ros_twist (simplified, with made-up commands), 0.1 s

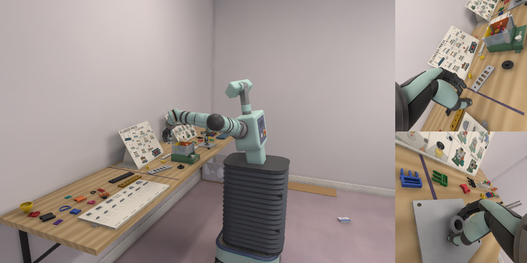R 526 -458 19, 0 0 -100, 50 -87 0, 41, tips 13 13 105, 20 67 106, 5 66 105. L 465 387 252, 0 0 -100, -88 48 0, 23, tips 12 -22 105, 20 -57 105, 6 -57 105. Base. Camera -334 1812 687, 38 -90 -22, -92 -39 1

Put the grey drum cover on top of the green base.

right_twist: {linear: {x: 0.000, y: 0.000, z: 0.000}, angular: {x: 0.00, y: 0.00, z: 0.00}}
right_gripper: {position: 0.032}
right_thumb: {thumb_x: 0.003, thumb_y: 0.020, thumb_z: 0.000}
right_index: {index_x: 0.000, index_y: -0.020, index_z: 0.000}
right_middle: {middle_x: 0.000, middle_y: -0.021, middle_z: 0.000}
left_twist: {linear: {x: 0.000, y: 0.000, z: 0.000}, angular: {x: 0.00, y: 0.00, z: 0.00}}
left_gripper: {position: 0.023}
left_thumb: {thumb_x: 0.000, thumb_y: 0.000, thumb_z: 0.000}
left_index: {index_x: 0.000, index_y: 0.000, index_z: 0.000}
left_middle: {middle_x: 0.000, middle_y: 0.000, middle_z: 0.000}
cmd_vel: {linear: {x: 0.000, y: 0.000}, angular: {z: 0.00}}
